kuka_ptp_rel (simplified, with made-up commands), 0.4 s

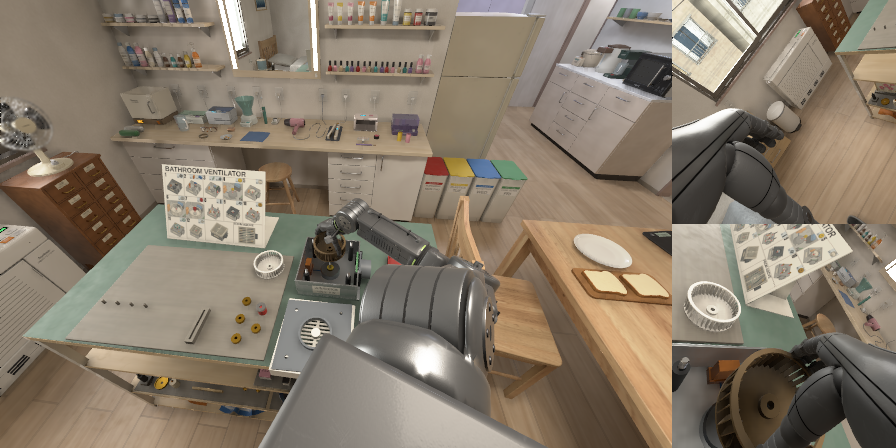R joints -26 45 31 99 44 -57 10, 373 -563 165, 0 0 -100, 92 -40 0, 81, tips 13 -17 100, 18 94 102, 3 94 103, -11 92 102, -24 87 86. L joints -57 73 75 129 79 -75 23, 384 414 421, 0 0 -100, -100 0 0, 81, tips 13 10 103, 18 -89 104, 3 -90 105, -11 -90 102, -24 -88 86. Torso joints 880. Base. Head -62 42. Camera 90 -74 757, 34 -66 -67, -89 -46 0

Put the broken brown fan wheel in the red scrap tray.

R: PTP_REL {A1 -0.17, A2 -0.08, A3 0.18, A4 0.16, A5 0.03, A6 0.00, A7 -0.04}
R: SET_thumb({thumb_x 0.5, thumb_y -1.3, thumb_z 0.0})
R: SET_ring({ring_x 0.5, ring_y -3.5, ring_z 1.2})
L: PTP_REL {A1 0.04, A2 -0.20, A3 0.10, A4 0.13, A5 0.04, A6 -0.09, A7 -0.08}
SET_base({forward -4.5, left 6.4, turn_left -3.87})
